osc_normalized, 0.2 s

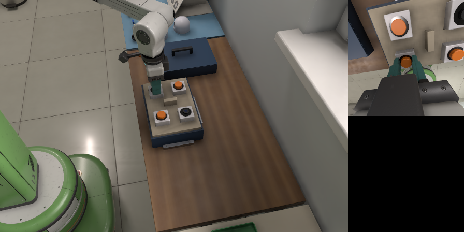R 497 34 93, 0 0 -100, -4 -100 0, 30. Base. Camera 404 -672 832, 13 61 -78, 97 -24 -2

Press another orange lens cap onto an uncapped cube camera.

[0.001, 0.000, 0.007, 0.000, 0.000, 0.000, 0.15, 0.000, 0.000, 0.000]
